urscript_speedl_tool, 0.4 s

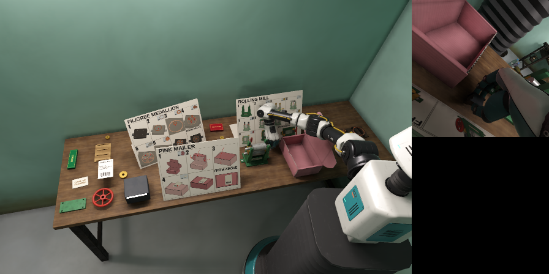R 440 1282 1004, 0 100 0, 30 0 -95, 17, tips 16 30 124, 24 62 125, 6 62 126, -10 40 63, -21 39 57. Base. Camera 1319, 3 77 63, 100 -3 0

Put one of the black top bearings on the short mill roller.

speedl(in_tool([-0.011, -0.050, -0.167, 0.01, -0.03, 0.23]), a=5)
rq_move(248)
set_thumb([0.000, 0.000, 0.000])
set_index([0.000, 0.000, 0.000])
set_middle([0.000, 0.000, 0.000])
set_ring([0.000, 0.000, -0.006])
set_little([-0.001, 0.000, -0.004])
set_base([0.000, 0.000, 0.000])
